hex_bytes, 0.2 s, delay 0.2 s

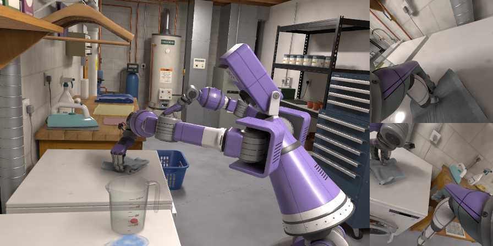R -56 385 1602, 0 100 0, -100 0 7, 96, tips 15 -12 123, 21 103 125, 3 107 125, -13 107 122. L -259 507 1295, 0 100 0, 41 0 91, 9, tips 15 -25 124, 21 -48 125, 3 -48 125, -13 -48 122. Camera 529, 2 21 98, 100 -7 0

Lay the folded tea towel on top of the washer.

80080080080080080000080080080080080080080080080080080080080379876C800800800FFF800800800800800800800800800800800800
